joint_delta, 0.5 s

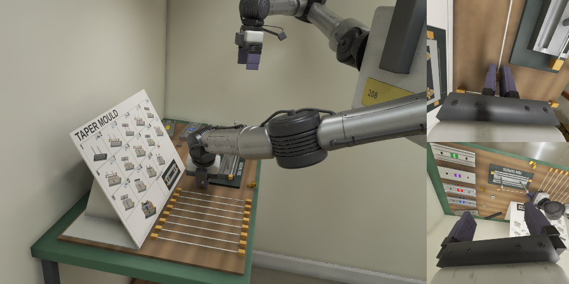R joints 15 106 -7 133 107 -85 39, 316 -414 372, 0 0 -100, 0 100 0, 94. L joints 67 -17 -106 48 94 -54 -46, 472 -233 28, -10 -33 -94, -95 32 0, 11. Torso joints 398. Base. Camera 658 657 542, -21 -90 -38, -98 19 8

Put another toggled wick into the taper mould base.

R502500496501499500500500 L547513487593500500577496 B500500500
